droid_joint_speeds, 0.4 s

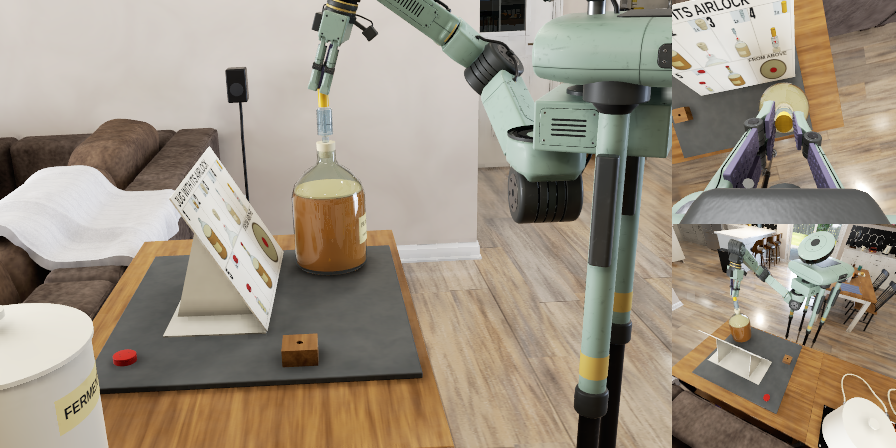R joints 62 115 -54 81 109 -109 17, 720 -110 418, 30 8 -95, 27 -96 0, 20. Torso joints 616. Base. Camera -61 1311 633, 45 -84 -31, -89 -46 -4

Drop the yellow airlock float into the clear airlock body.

[0.04, -0.11, -0.01, 0.16, -0.04, 0.06, 0.06, 1.00, 0.000, 0.000, 0.000, 0.000]
